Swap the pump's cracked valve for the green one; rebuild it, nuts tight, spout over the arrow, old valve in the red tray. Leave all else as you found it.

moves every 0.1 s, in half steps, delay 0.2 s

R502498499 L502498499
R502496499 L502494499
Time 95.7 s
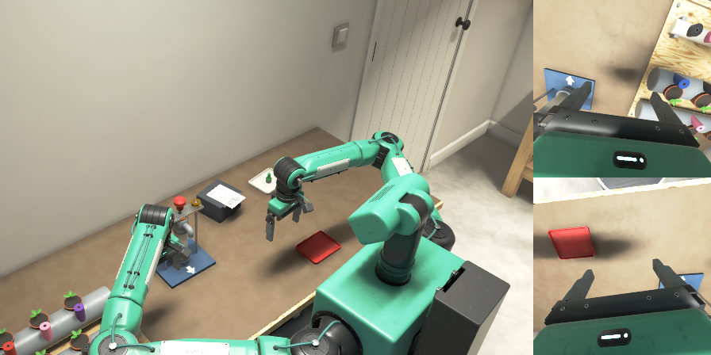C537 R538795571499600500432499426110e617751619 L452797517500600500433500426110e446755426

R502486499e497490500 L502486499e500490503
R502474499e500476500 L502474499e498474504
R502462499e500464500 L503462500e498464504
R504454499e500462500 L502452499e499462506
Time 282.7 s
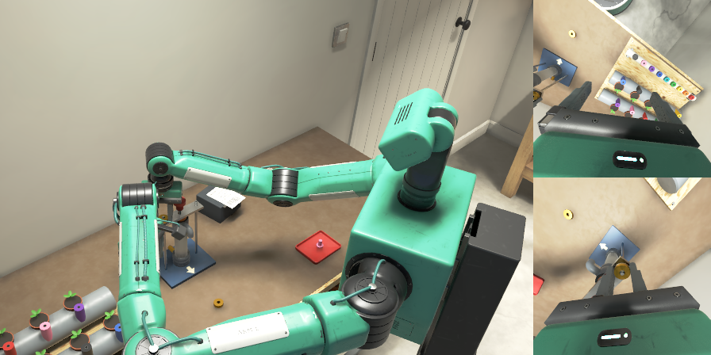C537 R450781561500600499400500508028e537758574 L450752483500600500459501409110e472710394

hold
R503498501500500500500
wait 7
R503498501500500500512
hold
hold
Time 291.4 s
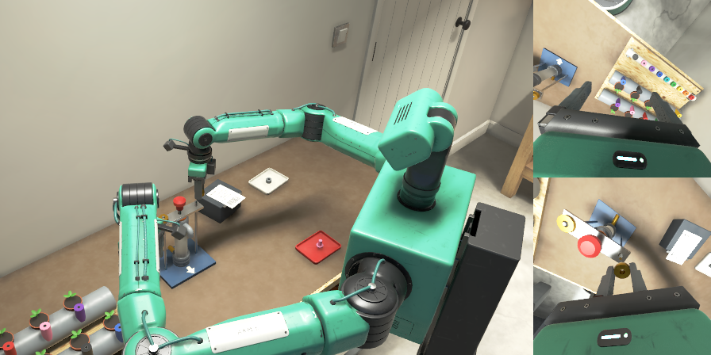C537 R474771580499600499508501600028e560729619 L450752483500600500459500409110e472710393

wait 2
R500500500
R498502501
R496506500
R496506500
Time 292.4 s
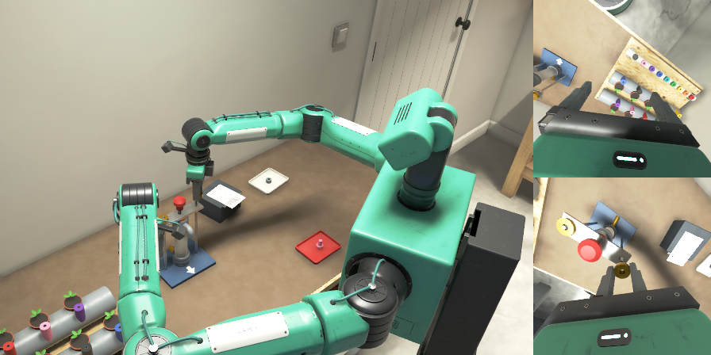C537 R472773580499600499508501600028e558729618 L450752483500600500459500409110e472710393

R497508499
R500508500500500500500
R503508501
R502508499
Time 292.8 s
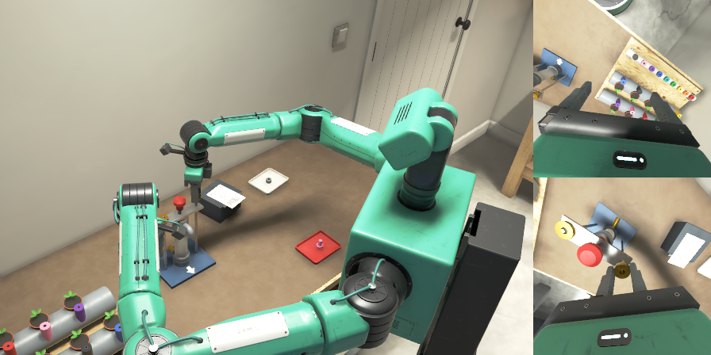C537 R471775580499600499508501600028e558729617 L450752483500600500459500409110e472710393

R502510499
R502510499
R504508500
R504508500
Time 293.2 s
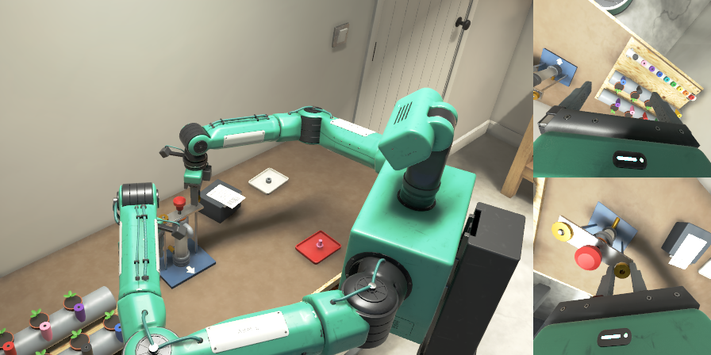C537 R471777580499600499508501600028e558730617 L451752483500600500459500409110e472710393

R503508501
R502508499
R502506499
R502498499
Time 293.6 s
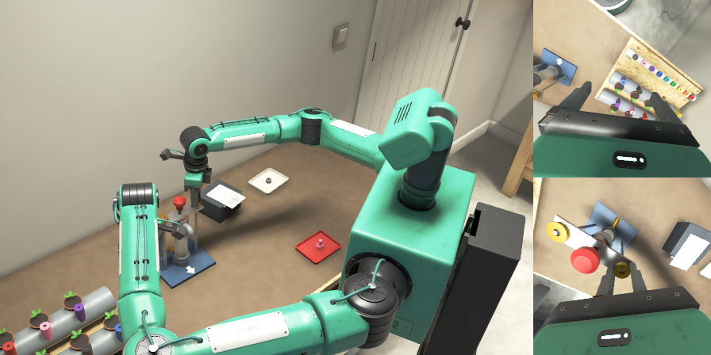C537 R471780580499600499508501600028e558731617 L451752483500600500459500409110e472710393

hold
hold
hold
hold
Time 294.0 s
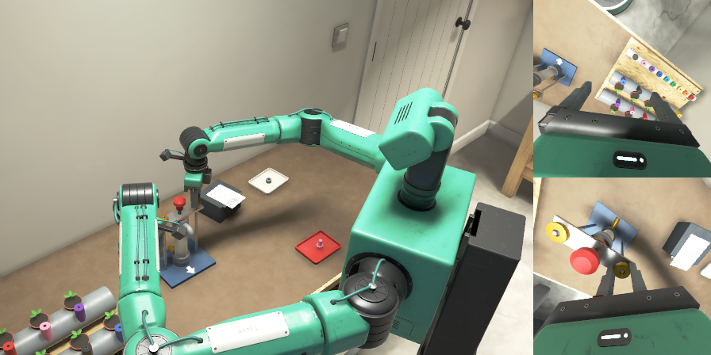C537 R471780580499600499508501600028e558731617 L450752483500600500459500409110e472710394

hold
R502498499500546500500
R502498499500592500500
R502498499502612499500
R502498499502614499500
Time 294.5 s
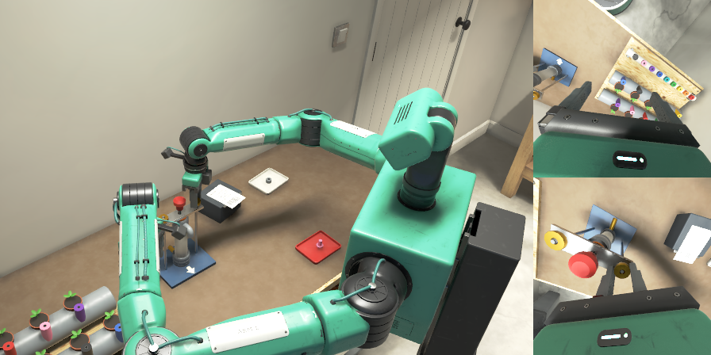C537 R471780580499600499539501592028e558733617 L451752483500600500459500409110e472710394

R502498499500616500500e495510493
R502498499502614499500
R502498499502614499500
R501498497500614500500
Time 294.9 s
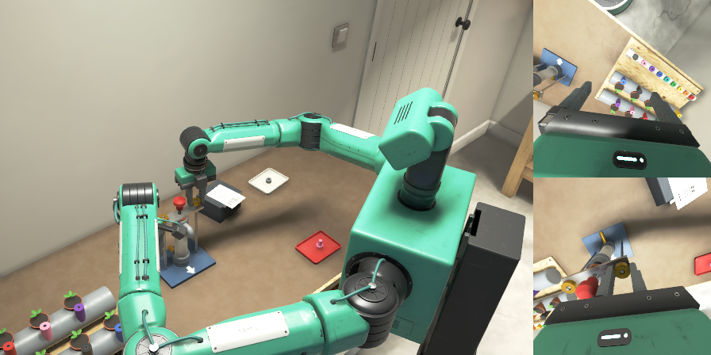C537 R471780580499600499594501533028e558735616 L451752483500600500459500409110e472710394

R501498497500614500500
R501498497500614500500
R501498497500614500500e494514490
R501498497502614499500
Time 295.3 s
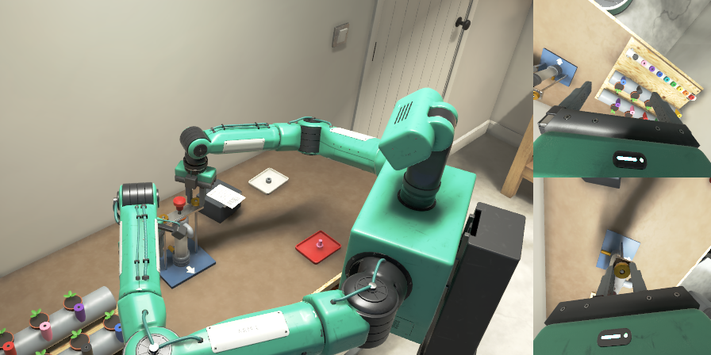C537 R472780580499600499588500452028e558740615 L451752483500600500459500409110e472710394

R501498497502616499500
R501498497501616502500
R501498497501614502500
R501498497501614502500e496516489
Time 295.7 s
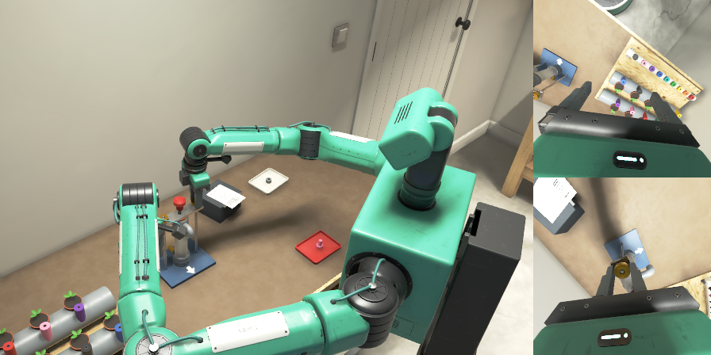C537 R472780580500600499513499401028e558743613 L450752483500600500459500409110e472710394

R499498498501614502500e496502495
R499498498501614502500e495496498
R499498498503614501500
R499498498503614501500e496502495
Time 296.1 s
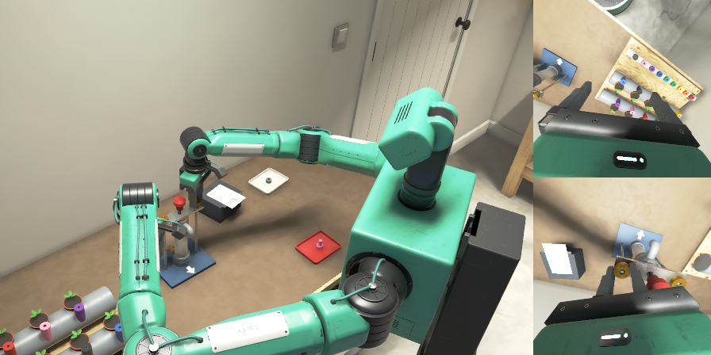C537 R472780580499600499435499424028e558745612 L451752483500600500459500409110e472710394

R501498497501614502500e496494500
R502498499500614500500
R502498499500614500500e497500497
R502498499503610501500e496494500
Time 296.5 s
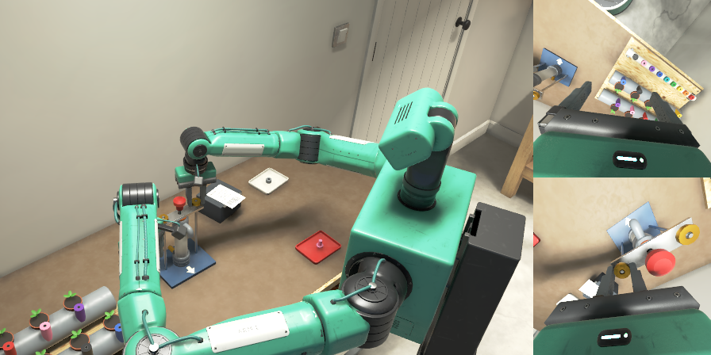C537 R472780580499600499401499486028e558746612 L450752483500600500459500409110e472710394

R502498499502594499500
R502498499500572500500
R501498497501540502500
R502498499500514500500
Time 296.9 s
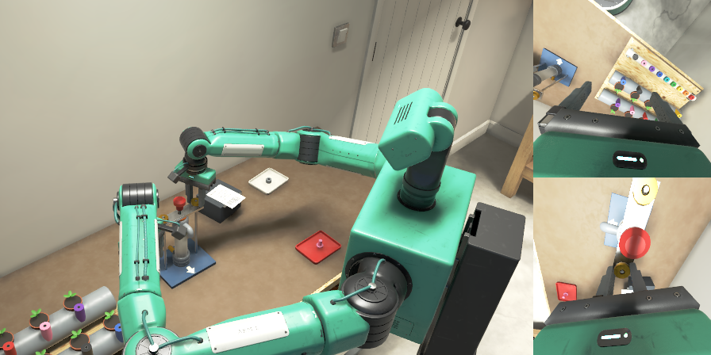C537 R472780580499600500416500555028e558747611 L450752483500600500459500409110e472710393

hold
hold
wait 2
R502498499500500500510
R502498499500500500509
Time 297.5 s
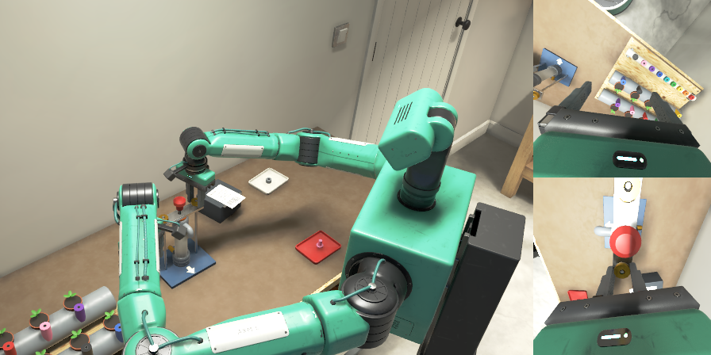C537 R472780580500600500418500557028e558747611 L451752483500600500459500409110e472710394

hold
hold
R502498499500474500500
R502498499500430500500e499482507
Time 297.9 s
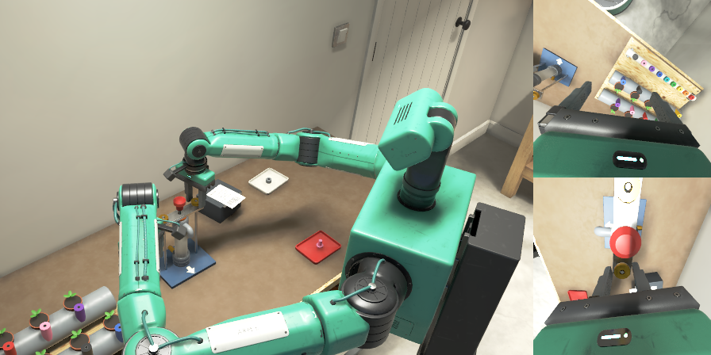C537 R471780580500600500418500557037e557747611 L450752483500600500459500409110e472710393

R503498501498400501500
R504498500498388501500
R504498500500386500500
R503498501500386500500e496476506
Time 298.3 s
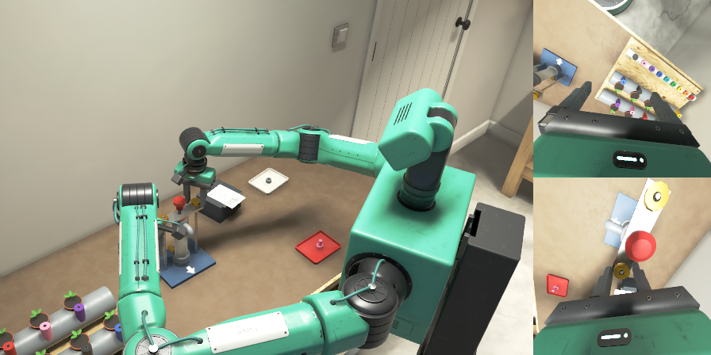C537 R471780580499600499400499497037e558743613 L450752483500600500459500409110e472710393

R503498501500386500500
R503496501500386500500
R504498499499386498500
R502498499500386500500e495478504
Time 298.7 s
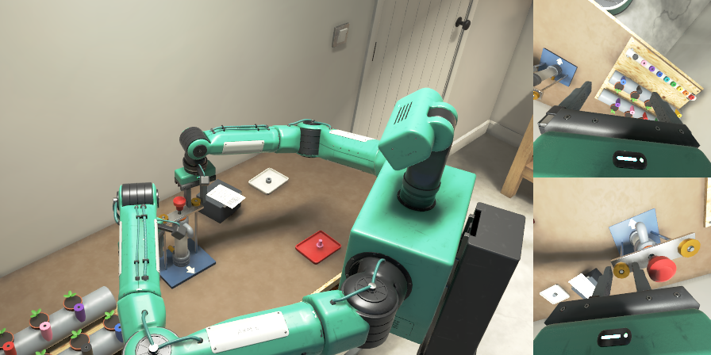C537 R471780580499600500428499431037e558739615 L450752483500600500459500409110e472710393

R502498499498384501500
R503498501500386500500
R503498501500386500500
R503498501500386500500
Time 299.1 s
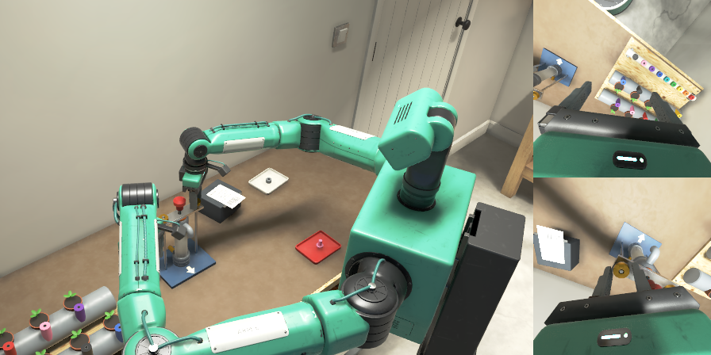C537 R471780580499600500513500401037e558735616 L451752483500600500459500409110e472710393

R503498501500386500500
R503498501500386500500e494484500
R502498499500386500500
R502498499500386500500
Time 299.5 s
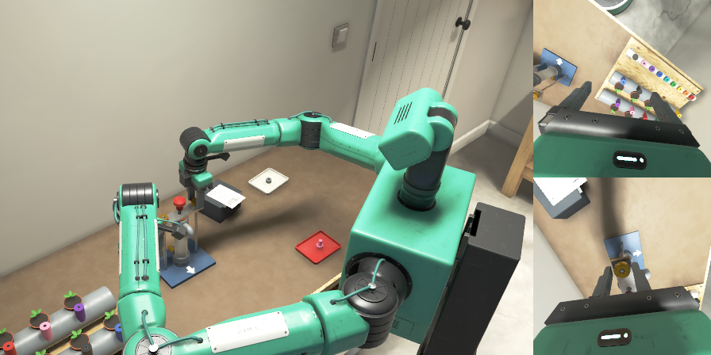C537 R471780580499600500582501443037e558733617 L450752483500600500459500409110e472710393

R504498500500386500500
R503498501500386500500e496486500
R502498499500386500500
R502498499500386500500
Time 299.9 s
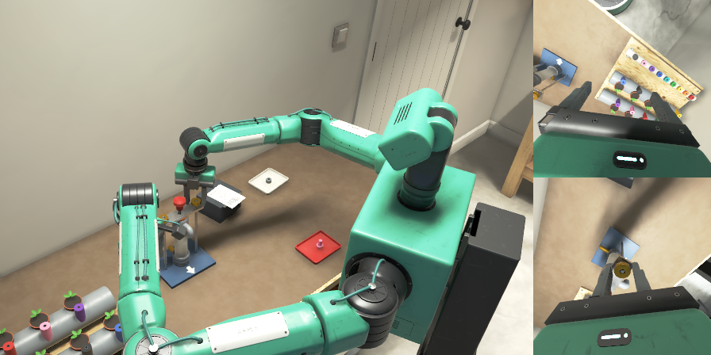C537 R471780580499600500599501512037e558730617 L450752483500600500459500409110e472710393

R504498499500386500500
R503498501500386500500
R503498501500398500500e496486500
R502498499500416500500
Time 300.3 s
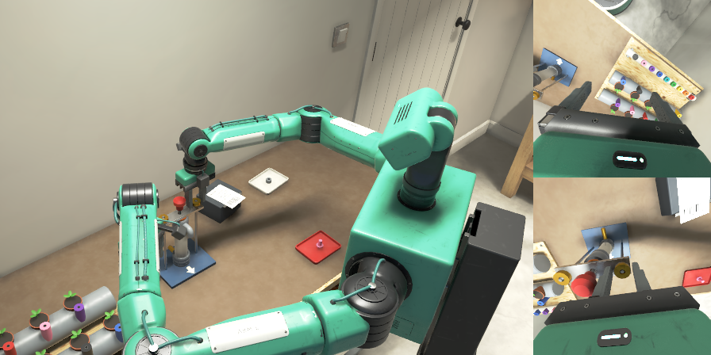C537 R471780580499600500549501587037e558728618 L450752483500600500459500409110e472710393

R502496499500444500500
R504498499500474500500
hold
hold
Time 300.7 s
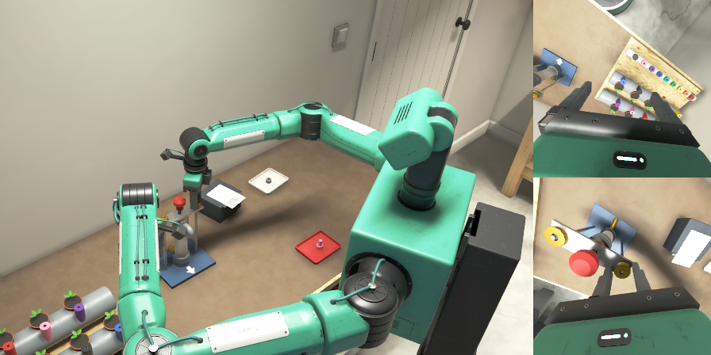C537 R471780580499600500509500600037e558726618 L451752483500600500459500409110e472710393

R503498501500502500463
hold
hold
hold
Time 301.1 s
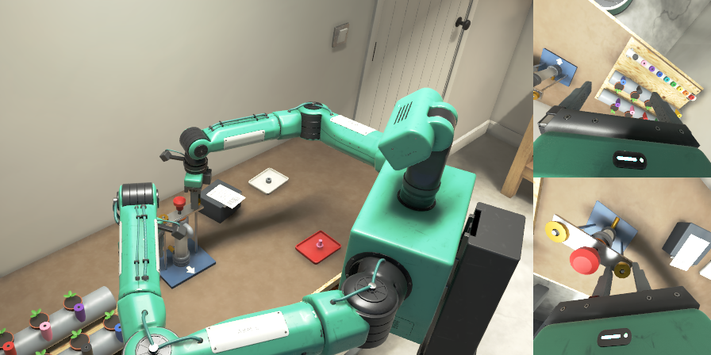C537 R471780580499600500508500600029e558727618 L450752483500600500459500409110e472710393

R502498499500524500500
R502498499500568500500
R502498499500602500500
R502498499500612500500e496506495
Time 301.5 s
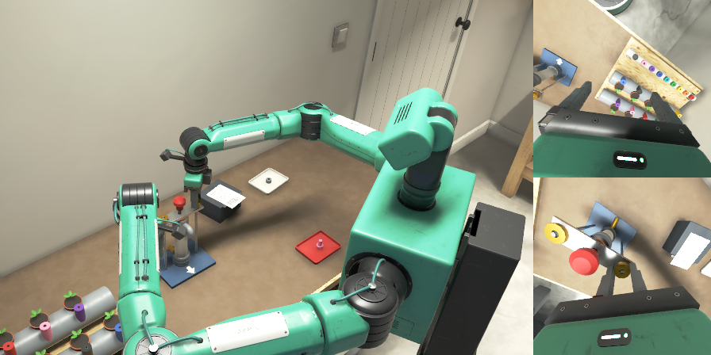C537 R471780580499600500530500595028e558727618 L451752483500600500459500409110e472710393

R502498499501614502500
R502498499501614502500
R502498499500614500500
R502498499500614500500
